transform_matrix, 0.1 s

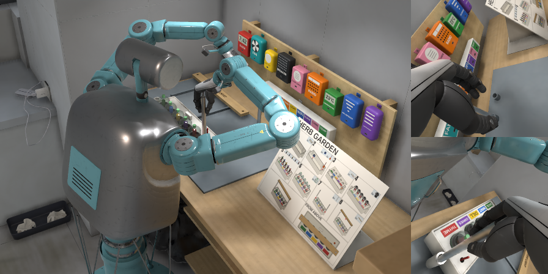R 354 -52 247, -1 0 -100, -14 99 0, 6, tips 14 37 124, 24 60 126, 6 56 124. L 576 8 241, -2 -2 -100, -41 91 -1, 44, tips 15 -17 125, 24 -77 126, 6 -76 125. Base. Camera -689 -1196 1193, 56 61 -57, 74 -67 1
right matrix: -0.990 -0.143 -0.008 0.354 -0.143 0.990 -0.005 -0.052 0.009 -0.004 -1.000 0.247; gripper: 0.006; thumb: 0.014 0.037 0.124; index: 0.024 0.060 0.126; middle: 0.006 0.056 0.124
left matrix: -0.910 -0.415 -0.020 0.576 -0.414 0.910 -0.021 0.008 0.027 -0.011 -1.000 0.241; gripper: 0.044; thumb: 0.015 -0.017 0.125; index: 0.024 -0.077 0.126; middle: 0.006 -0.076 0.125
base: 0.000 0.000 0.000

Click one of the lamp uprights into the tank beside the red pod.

right matrix: -0.990 -0.142 -0.008 0.354 -0.142 0.990 -0.004 -0.052 0.009 -0.003 -1.000 0.247; gripper: 0.000; thumb: 0.017 0.051 0.119; index: 0.022 0.049 0.122; middle: 0.006 0.054 0.123
left matrix: -0.824 -0.566 -0.006 0.615 -0.566 0.824 -0.011 -0.005 0.011 -0.006 -1.000 0.255
